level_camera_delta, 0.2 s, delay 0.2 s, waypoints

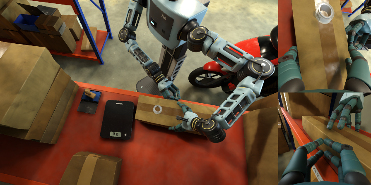R 207 723 267, 58 23 -78, -76 -20 -63, 0, tips 19 -10 131, 19 5 129, -19 5 129, -19 -10 131. L 199 694 160, -32 84 44, 33 -33 88, 112, tips 19 66 131, 19 -74 127, -19 -74 127, -19 67 131. Camera 771, 0 92 39, 100 0 0

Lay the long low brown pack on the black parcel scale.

R500496496501499500510t500500500i500511504m500511503r500500500 L500494504500501499497t500500500i500518506m500518507r500500500
